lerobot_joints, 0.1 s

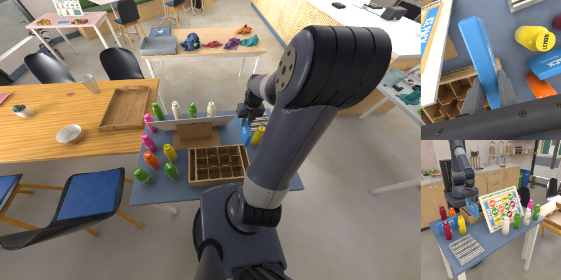R joints 12 23 100 0 56 -10, 434 -77 1058, 0 0 -100, -2 -100 0, 22. Torso joints 590. Base. Head -6 57. Camera 10 146 1602, 54 -6 -84, -11 -99 0
{"j1.pos": 11.5, "j2.pos": 23.2, "j3.pos": 100.1, "j4.pos": -0.2, "j5.pos": 56.5, "j6.pos": -10.3, "grip.pos": 20, "t1.pos": 589.8, "forward.pos": 0.0, "left.pos": 0.0, "turn_left.pos": 0.0, "pan.pos": -6.2, "tilt.pos": 57.2}

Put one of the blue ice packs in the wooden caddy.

{"j1.pos": 13.1, "j2.pos": 15.6, "j3.pos": 108.9, "j4.pos": -0.3, "j5.pos": 55.6, "j6.pos": -11.8, "grip.pos": 0, "t1.pos": 589.9, "forward.pos": 0.1, "left.pos": -0.1, "turn_left.pos": 0.0, "pan.pos": -6.2, "tilt.pos": 57.2}
